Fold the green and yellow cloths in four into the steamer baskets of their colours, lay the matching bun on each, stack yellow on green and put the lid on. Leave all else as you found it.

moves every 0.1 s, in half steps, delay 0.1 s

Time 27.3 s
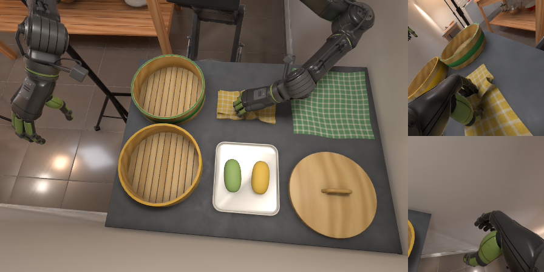C571 R397626301487597480446476419069t515504625i521589625m504589625r488590622l473591608e385600400 L531681339499600500599501490033t516472623i521426625m504423624r488424621l472422609e605636389

Lt500502501m500503500r500505500l500505500
Lt500503501r500504500
Lt500501501i500502500m500502500l500502500
L504508502500500500500t500495499i500505499m500503500r500502500l500502500
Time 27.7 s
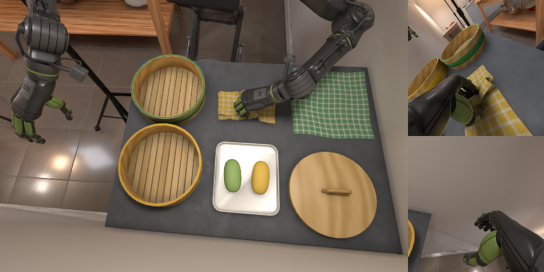C571 R397625301487597480446476419069t515504625i521589625m504589625r488590622l473591608e385600400 L531681339498600500599502490029t515472623i521429625m504427624r488431621l472429609e605636389

Lt501490498i500508499m500505500
Lt501489498i500507499r500502500l500502500
Li500506499m500504499r500502500l500502500
Lt500495499i500505499m500504500r500503500l501503500
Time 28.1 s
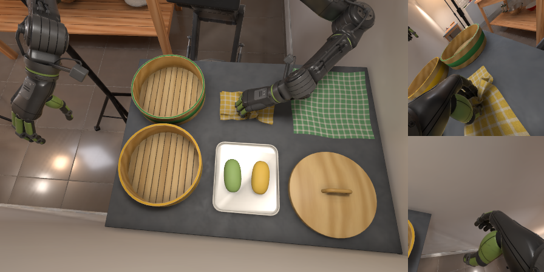C571 R397625301487597480446476419069t515504625i521589625m504589625r488590622l473591608e385600400 L531681339498600499599502490015t516464621i521435624m504432624r488433621l472431609e606636389

Lt500496499i500505499m500504500r500504500l501504500
L504506502500500500500t500496499i500504500
Li500503500m500502500r500503500l500503500
L502504504502500500500t500497499i500503500r500502500l500503500
